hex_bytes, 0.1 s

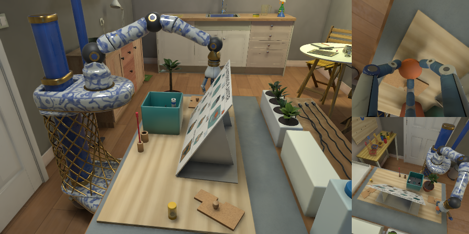R 185 523 1223, 0 100 1, -11 1 -99, 46, tips 0 -31 147, 27 15 146, -28 16 146. Base. Camera 583, -1 48 88, 100 2 0

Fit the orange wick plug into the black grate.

7E085F72480780E776C77800800800800800800800800800800800800
